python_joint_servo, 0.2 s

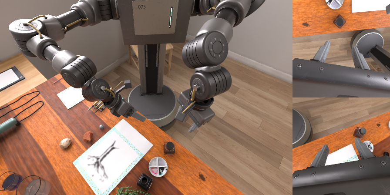R joints 97 36 -105 97 -42 21 -148, 564 -105 895, 2 63 -77, 79 46 40, 70. L joints 116 -3 -132 59 -58 48 94, 642 72 957, -3 -10 -99, -89 -45 8, 58. Torso joints 641. Camera 904 -72 1444, -61 1 -79, 5 100 -2
right.servo_j([1.702, 0.624, -1.833, 1.696, -0.726, 0.359, -2.581])
right.gripper.move(0.070)
left.servo_j([2.018, -0.051, -2.311, 1.029, -1.013, 0.838, 1.636])
left.gripper.move(0.058)
torso.move(0.641)

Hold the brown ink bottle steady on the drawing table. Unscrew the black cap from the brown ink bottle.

right.servo_j([1.534, 0.582, -1.743, 1.481, -0.591, 0.460, -2.442])
left.servo_j([1.939, -0.089, -2.321, 0.951, -0.972, 0.823, 1.352])
left.gripper.move(0.055)
torso.move(0.640)
